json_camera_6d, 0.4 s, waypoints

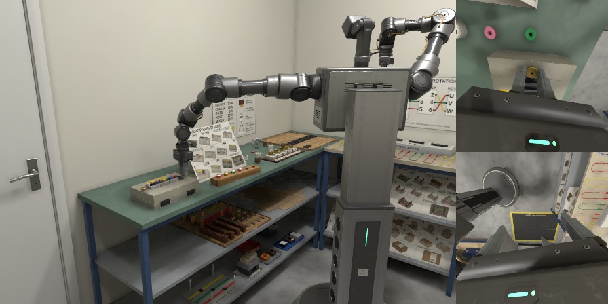R 844 -397 1887, 1 97 25, 44 -23 87, 110. L -225 107 1759, 1 97 25, 67 18 -72, 24. Base. Camera 635, -1 -97 -25
{"right": {"position": [0.844, -0.397, 1.887], "rotation": [-0.899, -0.101, 0.427, 0.438, -0.229, 0.869], "gripper": 0.110}, "left": {"position": [-0.225, 0.107, 1.759], "rotation": [0.744, -0.175, 0.644, 0.668, 0.183, -0.722], "gripper": 0.024}, "base": [0.000, 0.000, 0.000]}

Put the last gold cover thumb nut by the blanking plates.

{"right": {"position": [0.845, -0.397, 1.887], "rotation": [-0.899, -0.101, 0.427, 0.438, -0.229, 0.869], "gripper": 0.110}, "left": {"position": [-0.224, 0.107, 1.759], "rotation": [0.767, -0.169, 0.620, 0.642, 0.190, -0.743], "gripper": 0.000}, "base": [0.000, 0.000, 0.000]}
